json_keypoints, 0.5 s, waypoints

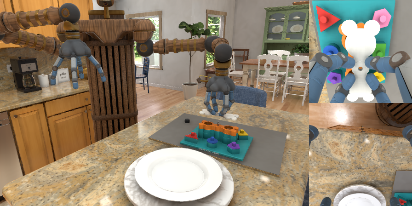R 570 -146 352, 0 0 -100, 0 100 0, 195, tips 0 -110 179, 109 0 179, 0 109 179, -109 0 179. L 678 503 172, -1 0 -100, -100 2 1, 32, tips 0 25 177, 26 -2 178, 1 -27 177, -27 1 177. Base. Camera 1589 2 543, -93 18 -31, 20 98 -3
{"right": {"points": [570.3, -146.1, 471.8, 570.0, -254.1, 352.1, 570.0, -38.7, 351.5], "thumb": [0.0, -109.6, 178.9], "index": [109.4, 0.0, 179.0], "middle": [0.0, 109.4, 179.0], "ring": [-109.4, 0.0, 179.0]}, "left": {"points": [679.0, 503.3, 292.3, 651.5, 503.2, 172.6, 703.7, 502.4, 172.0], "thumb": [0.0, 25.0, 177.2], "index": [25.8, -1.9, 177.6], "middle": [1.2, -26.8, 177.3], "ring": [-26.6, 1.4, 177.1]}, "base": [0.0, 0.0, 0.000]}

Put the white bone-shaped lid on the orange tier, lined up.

{"right": {"points": [569.4, -145.2, 472.3, 569.0, -253.2, 352.6, 569.1, -37.8, 352.1]}, "left": {"points": [696.3, 496.9, 273.6, 677.3, 497.1, 153.6, 714.5, 496.5, 153.5], "thumb": [0.0, 22.7, 176.2], "index": [21.0, -0.3, 175.5], "middle": [-0.3, -22.1, 175.3], "ring": [-22.9, -0.5, 175.1]}}
